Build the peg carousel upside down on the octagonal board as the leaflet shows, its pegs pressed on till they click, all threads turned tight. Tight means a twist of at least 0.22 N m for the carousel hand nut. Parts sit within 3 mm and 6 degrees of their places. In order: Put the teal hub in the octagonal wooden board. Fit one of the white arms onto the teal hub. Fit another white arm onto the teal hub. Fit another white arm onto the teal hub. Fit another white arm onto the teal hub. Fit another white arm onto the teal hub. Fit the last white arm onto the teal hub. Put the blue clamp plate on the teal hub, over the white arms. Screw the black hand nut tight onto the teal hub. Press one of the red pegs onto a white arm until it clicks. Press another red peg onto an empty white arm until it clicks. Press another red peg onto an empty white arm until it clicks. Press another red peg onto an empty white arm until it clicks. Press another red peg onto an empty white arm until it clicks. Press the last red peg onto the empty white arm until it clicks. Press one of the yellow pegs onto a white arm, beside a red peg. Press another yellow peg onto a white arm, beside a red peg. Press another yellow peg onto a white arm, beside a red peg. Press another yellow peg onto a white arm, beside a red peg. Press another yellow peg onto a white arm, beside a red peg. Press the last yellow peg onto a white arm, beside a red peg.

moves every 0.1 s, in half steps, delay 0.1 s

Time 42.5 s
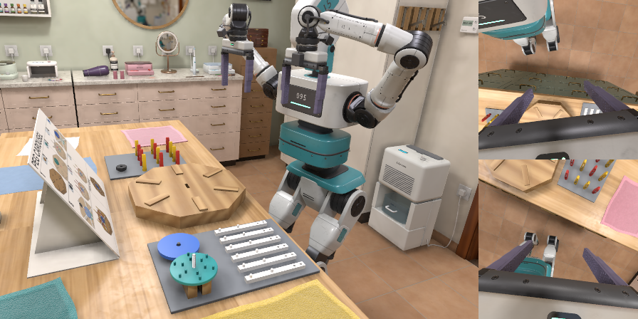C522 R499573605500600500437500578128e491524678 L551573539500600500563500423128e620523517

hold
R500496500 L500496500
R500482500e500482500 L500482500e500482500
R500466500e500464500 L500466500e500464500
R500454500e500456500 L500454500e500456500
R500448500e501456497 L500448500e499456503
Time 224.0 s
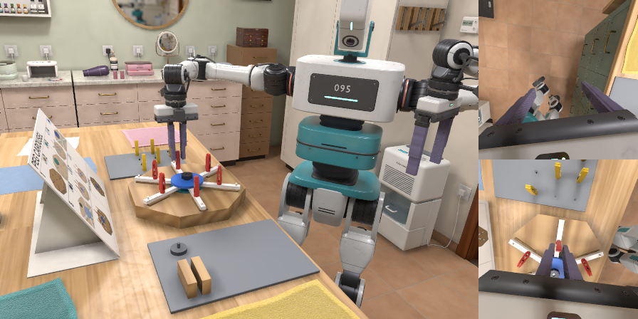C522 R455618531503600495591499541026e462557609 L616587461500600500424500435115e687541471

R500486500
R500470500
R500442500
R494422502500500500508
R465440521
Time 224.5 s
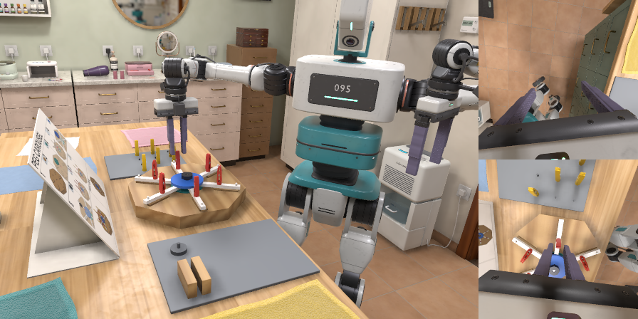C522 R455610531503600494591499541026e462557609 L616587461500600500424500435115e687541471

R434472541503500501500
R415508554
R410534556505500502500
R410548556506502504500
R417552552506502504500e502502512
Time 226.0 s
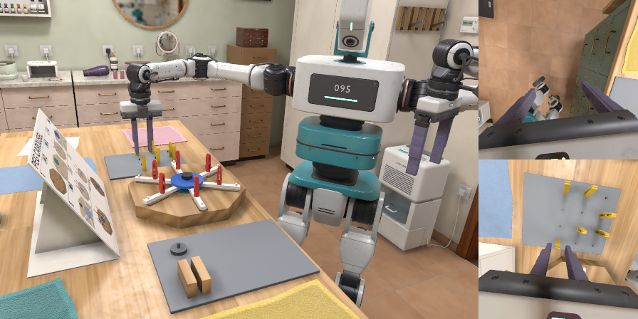C522 R421621552500600500591500540034e464556614 L616587461500600500424500435115e687541471

R499532498
R499534498
R500526500
R500516500500500500466
R499508498
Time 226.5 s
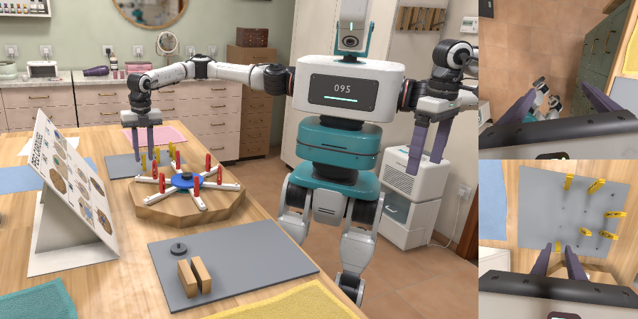C522 R422629552500600500591500540034e464556614 L616587461500600500424500435115e687541471

hold
hold
hold
hold
R500496500
R500484500
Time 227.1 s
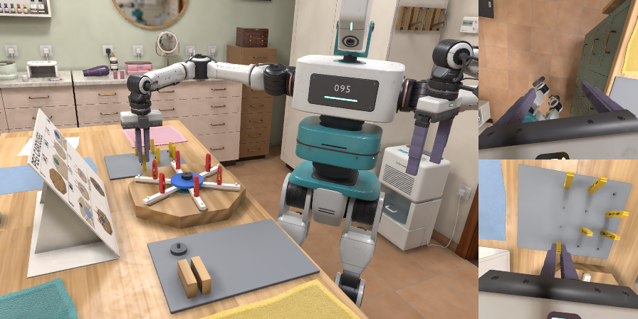C522 R421630552500600500591500540011e464557613 L616587461500600500424500435115e687541471

R503468497
R516446479500498500500
R533430456500496500500
R553434430502490499500
R565444415502486499500
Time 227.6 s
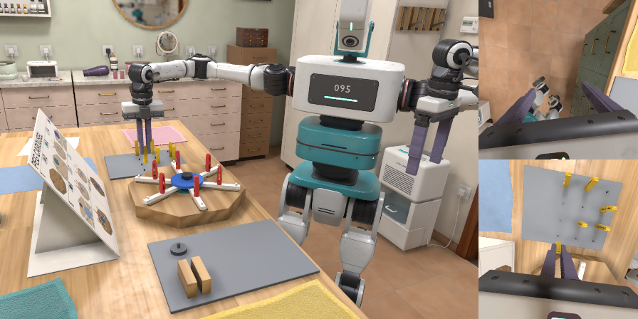C522 R425619547500600499591500542011e463557612 L616587461500600500424500435115e687541471

R570454406500484500500
R573460403500484500500
R575466402500484500500e482506415
R573470403499484498500e487500411
R575470401499484498500e494500407
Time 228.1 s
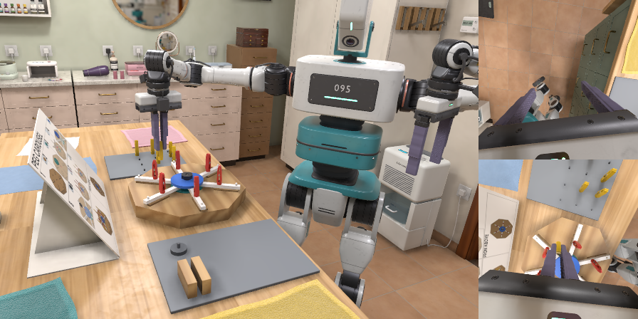C522 R444606522500600501584500554011e458560592 L616587461500600500424500435115e687541471

R575472401500484500500e499496398
R575474401500484500500e508476404 Le500500500
R576476400497484499500e515454412
R576478400497486499500e523454406
R573484403498488501500e530464408
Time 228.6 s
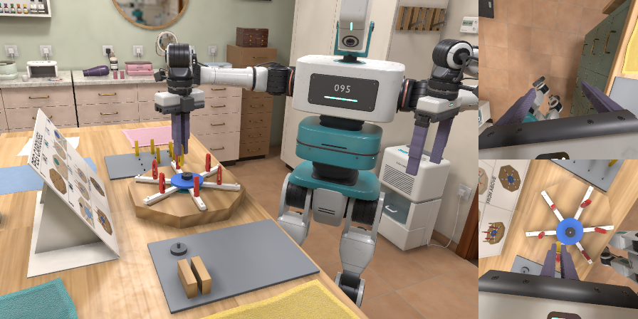C522 R465598494500600501575499567011e459554565 L616587461500600500424500435115e687541471

R565510415498490501500e530480423
R553538430e524498444
R529564462
R509576488
R500562500
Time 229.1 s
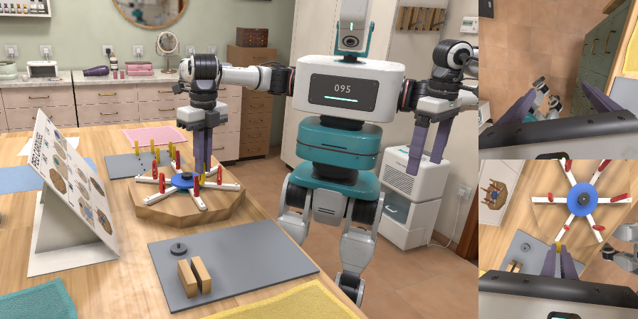C522 R480604474499600501570500571011e465551547 L616587461500600500424500435115e687541471

R498538501
R500516500
R501506502
hold
hold
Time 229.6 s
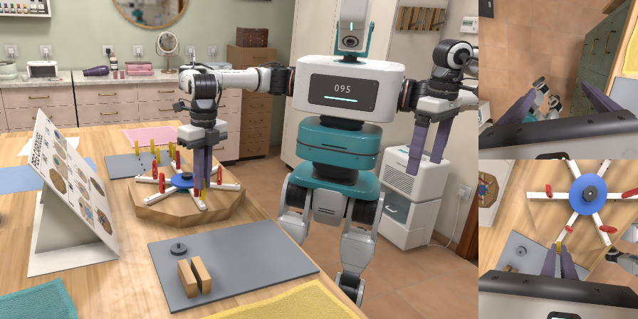C522 R480614474500600500570500571011e464555548 L616587461500600500424500435115e687541471

R497506499
R497512499501500497500
R498516501501504497500
R500514500500508500500
R500512500500518500500
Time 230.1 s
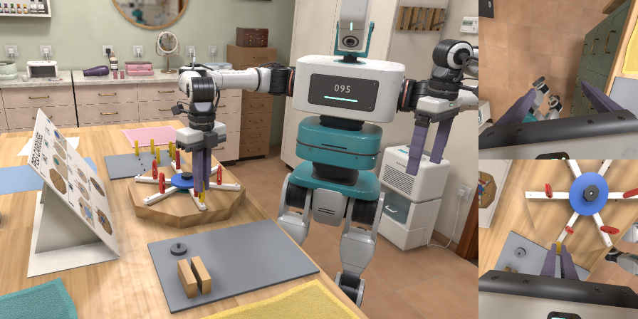C522 R480616474501600500571499571011e464556548 L616587461500600500424500435115e687541471

R500514500500526500500
R500518500500532500500
R500522500500534500500
R498522501500532500500
R497524499500526500500
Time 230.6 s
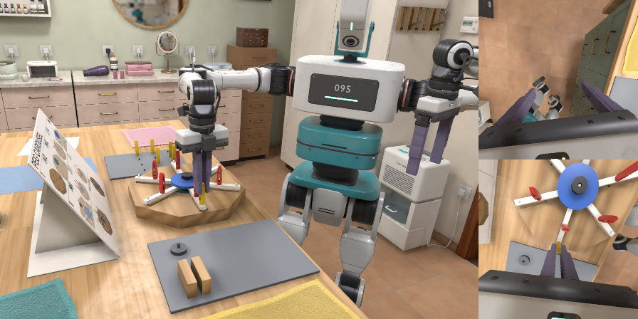C522 R480617474501600500586500552011e464557548 L616587461500600500424500435115e687541471

R497526499502518499500
R498530501502510499500
R498518501500506500500
R498504501
R498502501
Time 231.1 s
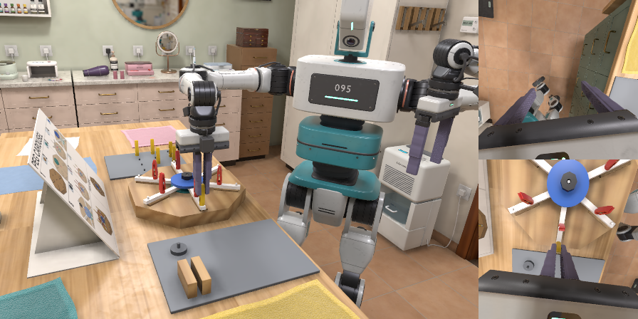C522 R480618474500600500592500539011e464557548 L617587461500600500424500435115e687541471

hold
hold
hold
R505502502500496500500
R510502505500492500500
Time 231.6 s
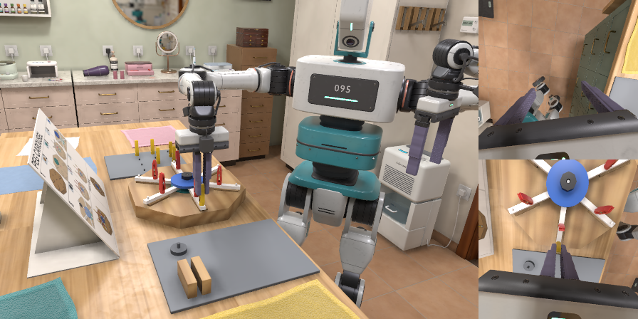C522 R480618474500600500592500539011e464557548 L616587461500600500424500435115e687541471

R513502506500490500500
R510502505502490499500
R508502504
hold
R501502502501502497500
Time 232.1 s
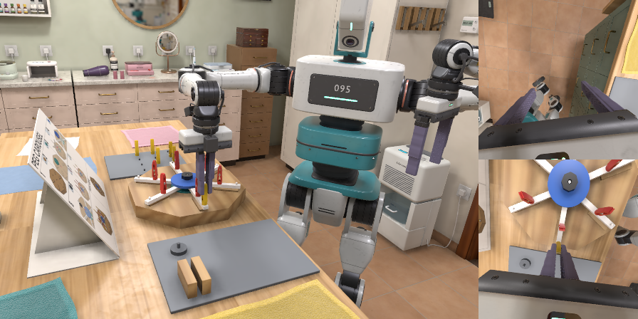C522 R481618475500600500589501545011e464557548 L616587461500600500424500435115e687541471

R497502499501504497500
R493502498499508498500
R492502496500508500500
R492502496
hold
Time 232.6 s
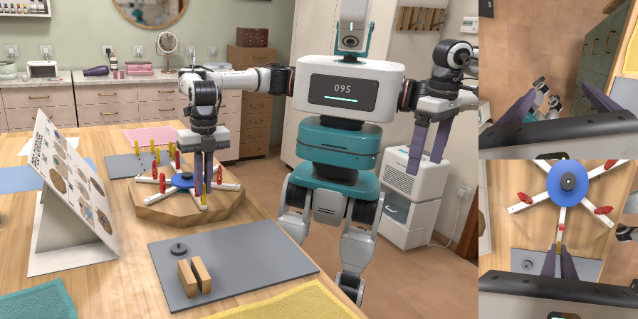C522 R480618475501600500591499541011e464557548 L616587461500600500424500435115e687541471

hold
hold
R503502503500496500500
R510502505500492500500
R513502508500488500500
R513502508500488500500
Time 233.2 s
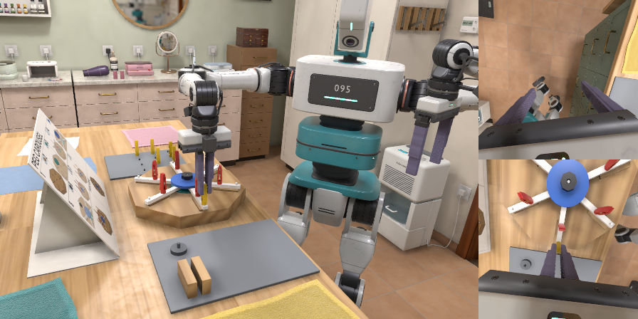C522 R481618475500600500590500544011e464557548 L616587461500600500424500435115e687541471

hold
hold
R498502501502504499500
R492502496502508499500
R487502494502512499500
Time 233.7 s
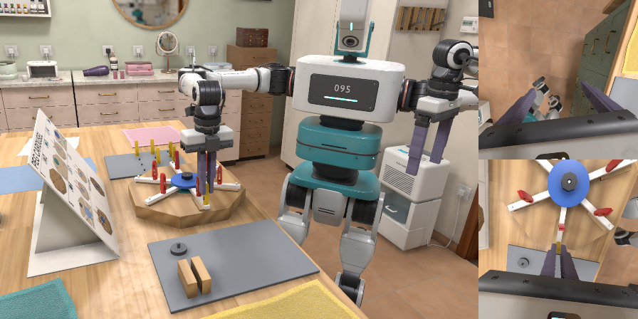C522 R482618475500600500589500546011e464557549 L616587461500600500424500435115e687541471

R487502494500512500500
R490502497
R495502498
hold
R497502499500500500500
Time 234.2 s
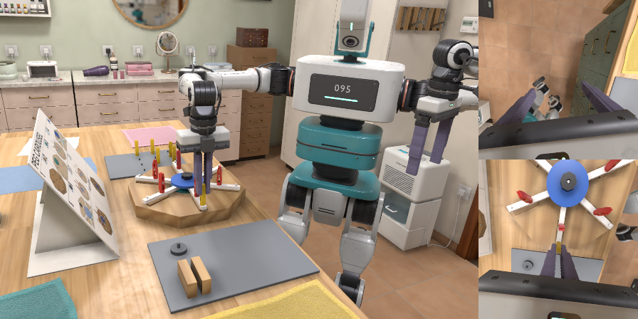C522 R480618475501600500592500540011e464557548 L616587461500600500424500435115e687541471

hold
R500502500500500500515
hold
hold
hold
hold
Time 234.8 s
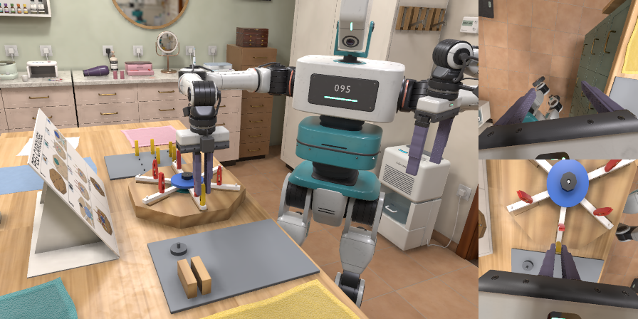C522 R480618475501600500592499540024e464557548 L616587461500600500424500435115e687541471

hold
R500496500
R500484500
R500468500
R500440500
R496420506500500500508e503460501
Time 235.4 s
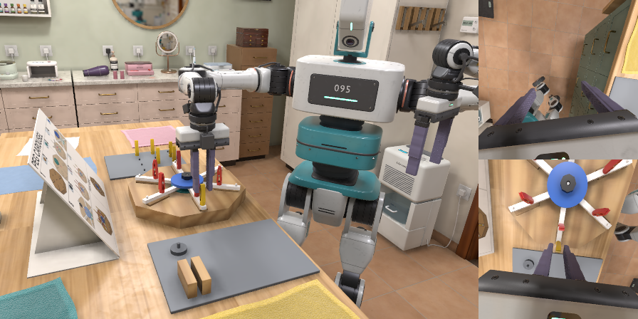C522 R480614475501600500592499540026e464556548 L616587461500600500424500435115e687541471

R480434539
R458464579
R446488598
R445500601
R448510602
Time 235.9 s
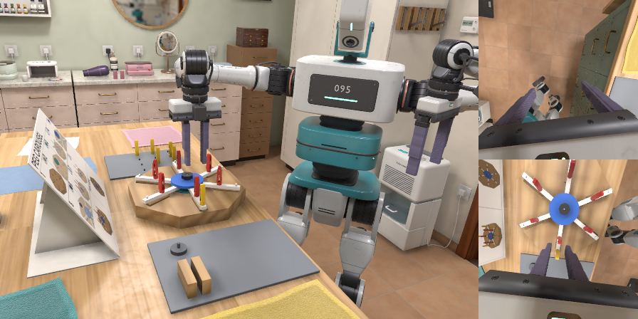C522 R472601489501600499592500540034e460551561 L616587461500600500424500435115e687541471

R448514602
R446514603
R445516601
R447518600503500501500
R447518600
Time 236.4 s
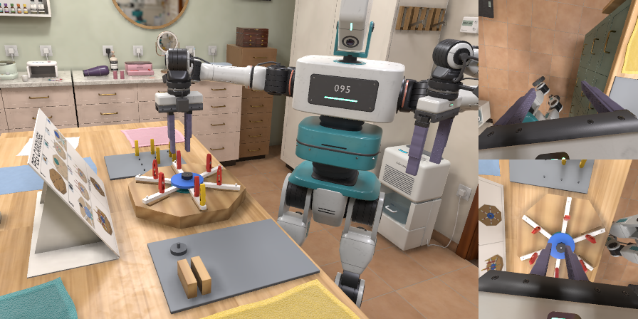C522 R458604516501600499592500540034e457556590 L616587461500600500424500435115e687541471

R448518602
R448520602
R447522600
R446524598
R446526598e537510565 Le500498500
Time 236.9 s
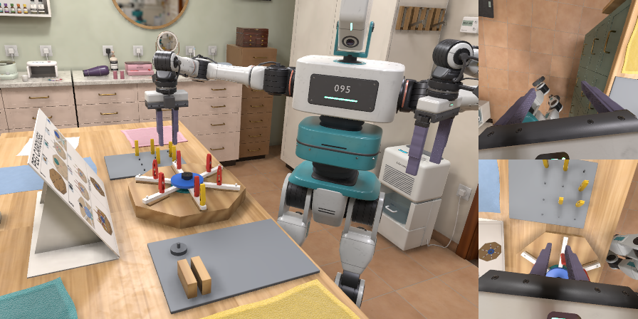C522 R443610544500600500592500540034e465558615 L616587461500600500424500435115e687541471

R449528595
R457532581
R466534564
R479528537
R493524515
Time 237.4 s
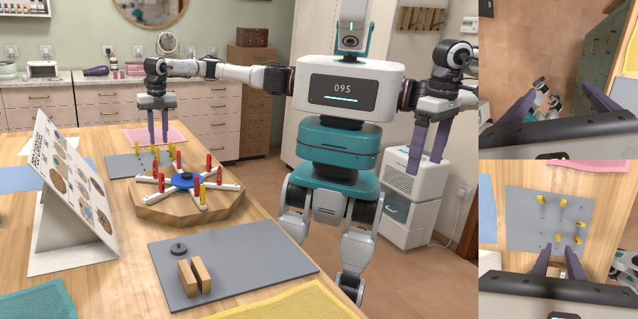C522 R431618567500600500592500540034e473560629 L616587461500600500424500435115e687541471

R499514503
R500504500500498500500
hold
hold
R501512497
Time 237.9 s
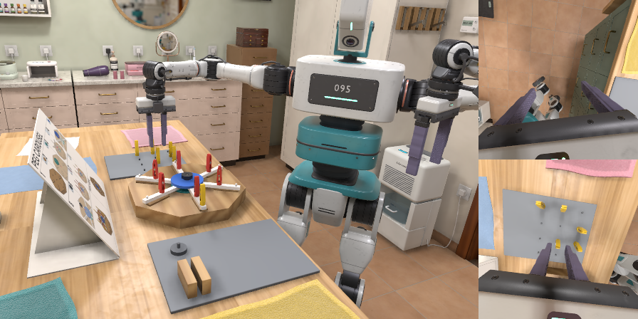C522 R430621570500600500591500541034e474560630 L616587461500600500424500435115e687541471

R501524497
R499532498
R499532498500498500500
R500526500
R500516500500498500466e502510499
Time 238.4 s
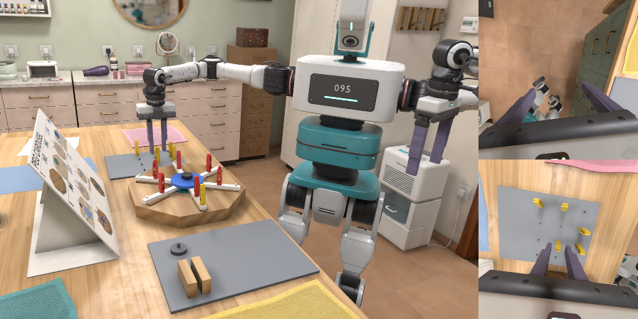C522 R430627569500600500591500541034e474559630 L616587461500600500424500435115e687541471

Re501506502
R498502501
hold
hold
hold
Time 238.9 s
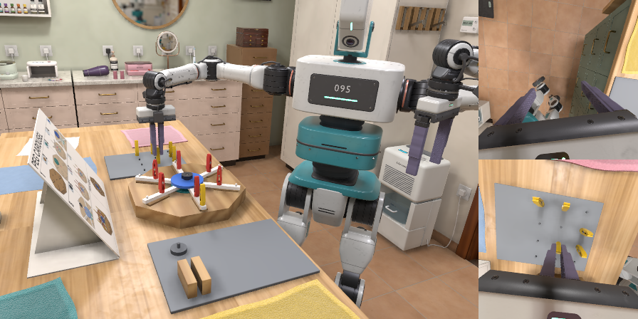C522 R430630569500600500591500542011e474560630 L616587461500600500424500435115e687541471

R500498500
R500486500
R501468497
R501438491500504500500
R502414482500508500500
R505406460500514500500
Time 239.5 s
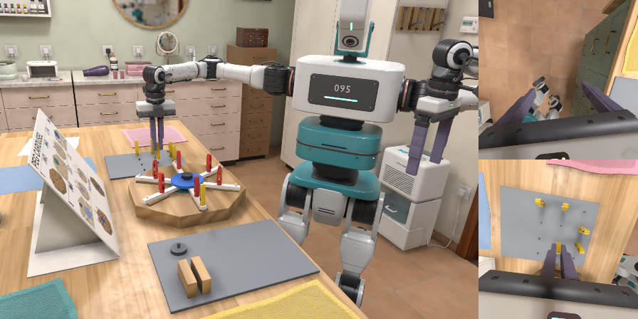C522 R430622568500600500591500541011e474560629 L616587461500600500424500435115e687541471

R508412435500518500500
R511428413502522499500
R513446400502524499500
R515464390500524500500
R515476384498524501500
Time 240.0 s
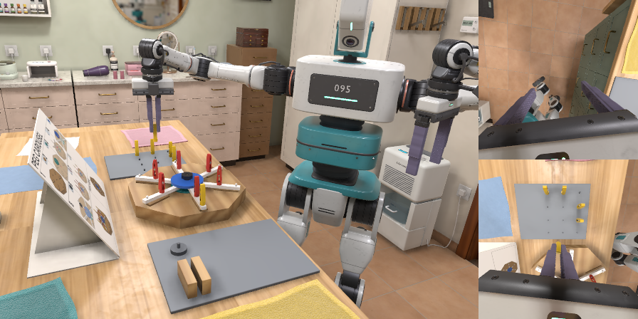C522 R432601550501600500597499524011e464557613 L616587461500600500424500435115e687541471

R515486382499524503500e475488403
R515494382501524502500e482486402
R515500382498522501500e488482398
R515506382498522501500
R513508384498524501500
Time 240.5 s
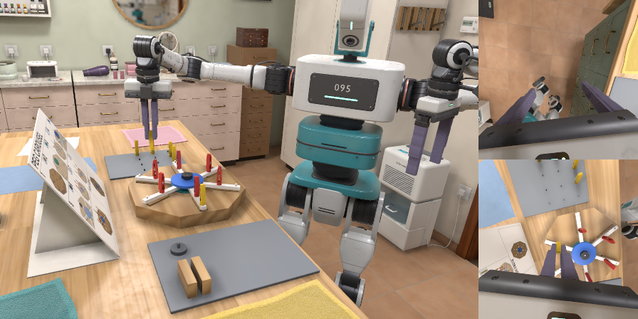C522 R436597518500600501600500502011e457554586 L616587461500600500424500435115e687541471

R513516384498524501500
R512528387499524503500
R513540395499524503500
R511550419498520501500
R506558447498514501500
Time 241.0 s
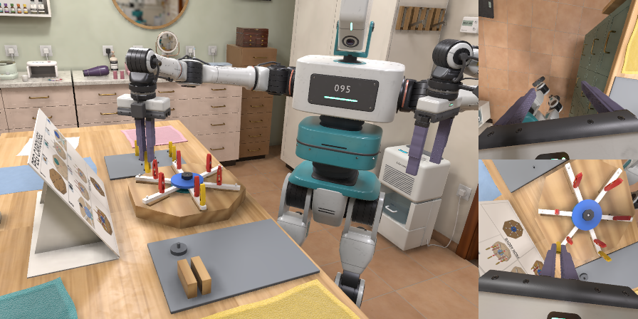C522 R440603487500600501598500479011e461553557 L616587461500600500424500435115e687541471

R499548475498508501500
R499532492
R499516498
hold
hold
